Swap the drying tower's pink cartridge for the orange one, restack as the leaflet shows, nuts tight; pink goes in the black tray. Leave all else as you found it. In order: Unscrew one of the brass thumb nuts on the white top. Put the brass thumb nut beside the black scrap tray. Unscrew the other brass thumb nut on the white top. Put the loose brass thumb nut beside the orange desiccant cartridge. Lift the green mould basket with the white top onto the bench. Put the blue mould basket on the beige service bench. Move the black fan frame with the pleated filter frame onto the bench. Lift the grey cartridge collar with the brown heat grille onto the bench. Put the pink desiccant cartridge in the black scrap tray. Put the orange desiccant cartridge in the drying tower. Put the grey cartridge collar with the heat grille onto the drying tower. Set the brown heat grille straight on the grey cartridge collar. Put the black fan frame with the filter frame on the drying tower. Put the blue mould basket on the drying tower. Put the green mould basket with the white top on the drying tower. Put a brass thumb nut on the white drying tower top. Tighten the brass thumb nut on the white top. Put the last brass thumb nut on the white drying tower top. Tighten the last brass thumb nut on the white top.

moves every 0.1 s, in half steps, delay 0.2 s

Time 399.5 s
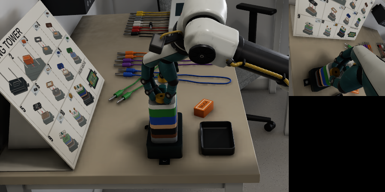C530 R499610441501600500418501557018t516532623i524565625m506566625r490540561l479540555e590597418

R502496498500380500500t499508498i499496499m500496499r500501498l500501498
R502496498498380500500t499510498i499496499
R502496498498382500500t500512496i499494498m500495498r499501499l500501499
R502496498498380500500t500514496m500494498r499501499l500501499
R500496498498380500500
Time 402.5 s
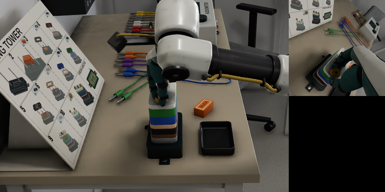C530 R498610440500600499463501593018t517532624i524564625m506566625r490540563l479539557e584591412

R504494499500374502500t498513496i499490497r500500497l500500498
R504494499500376502500r500500497l500500498
R504494499500378502500
R502494500500380502500i499492498r500501498l500501498
R502494500498380502500
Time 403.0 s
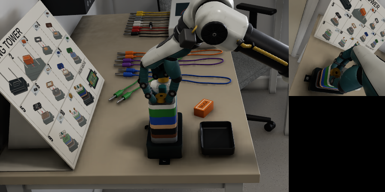C530 R499610441501600500404501527017t516532624i524563625m506565626r490540559l479539554e591598423

R502496500498378502500
R500494500498376502500t499515495r499501499l500501499
R500494498498376500500
R500494498498380500500
R500494498497412503500i498494498m500492497r500502499l500501499
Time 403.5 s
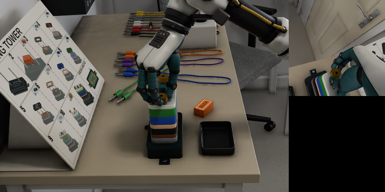C530 R499610441501600501434501425017t516531624i524562625m506565625r490541557l478541552e582588446

R501494496497456503500
R501494496
hold
hold
R499494496500494502500t499510497i500496499m500495498
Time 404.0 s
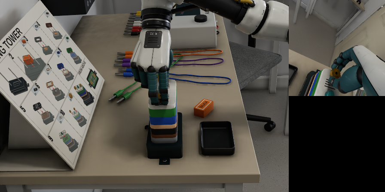C530 R499610441501600500477500403017t516531624i523562625m506564625r490543556l478542551e575580447

R499494496500496502500t500502500i500499500m500499500
R502496498500530500500t500499500i500502500m500502500
R502496498500574500500t500497500i499504500m500504500
R503496497500604500500t499495500i499507500m500506500r500500501l500500501
R505496497500616502500t499494500i500506500m500505500r500498504l500498504
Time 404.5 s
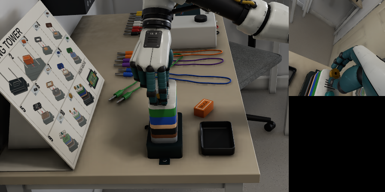C530 R498610441501600500458500409023t516528624i524565625m506566625r490543556l478542551e579584447

R505496495500622502500t499496500r500499503l501497504
R503496495500622500500r500498506l501499503
R501498494500624500500l501498503
R499498496502622500500r500500504l501498503
R501498496502620500500r500500502l501499503
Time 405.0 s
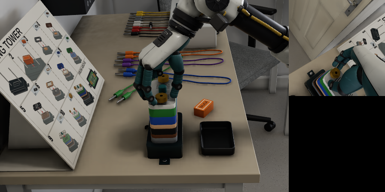C530 R499610441500600499401500487033t515523624i524571625m506571625r490540562l479540555e591598433

R502498498502620498500r500500502
R501498496502622498500r500500502
R501496496502624498500t500501500i500499500m500498500l500501502
R499496496503622497500t500505500i500495500m500495500
R499496496502624498500m500495500
